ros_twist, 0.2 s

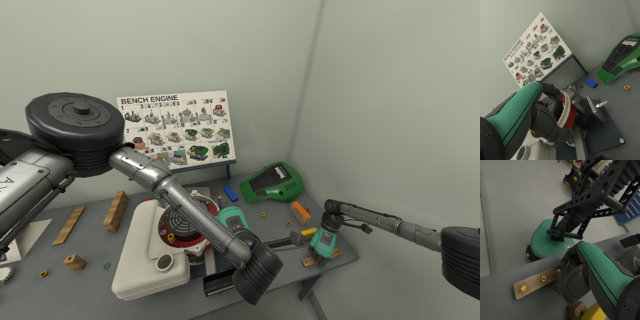R 379 -323 15, 6 -7 -100, -84 54 -9, 0, tips 17 35 106, 19 54 108, 6 43 72, -10 41 64, -21 39 58. L 349 23 274, 31 16 -94, -88 -32 -34, 69, tips 15 -5 124, 24 -89 126, 6 -89 125, -10 -40 66, -21 -39 60. Base. Head 0 35. Camera 95 0 703, 81 0 -59, 0 -100 0

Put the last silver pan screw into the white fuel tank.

right_twist: {linear: {x: 0.000, y: 0.000, z: 0.000}, angular: {x: 0.00, y: 0.00, z: 0.00}}
right_gripper: {position: 0.000}
right_thumb: {thumb_x: 0.000, thumb_y: 0.000, thumb_z: 0.000}
right_index: {index_x: 0.000, index_y: 0.000, index_z: 0.000}
right_middle: {middle_x: 0.000, middle_y: 0.000, middle_z: 0.000}
right_ring: {ring_x: 0.000, ring_y: 0.000, ring_z: 0.000}
right_little: {little_x: 0.000, little_y: 0.000, little_z: 0.000}
left_twist: {linear: {x: 0.000, y: 0.000, z: 0.000}, angular: {x: 0.00, y: 0.00, z: 0.00}}
left_gripper: {position: 0.069}
left_thumb: {thumb_x: 0.000, thumb_y: 0.000, thumb_z: 0.000}
left_index: {index_x: 0.000, index_y: 0.000, index_z: 0.000}
left_middle: {middle_x: 0.000, middle_y: 0.000, middle_z: 0.000}
left_ring: {ring_x: 0.000, ring_y: 0.000, ring_z: 0.000}
left_little: {little_x: 0.000, little_y: 0.000, little_z: 0.000}
cmd_vel: {linear: {x: 0.000, y: 0.000}, angular: {z: 0.00}}
head: {pan: 0.00, tilt: 0.00}
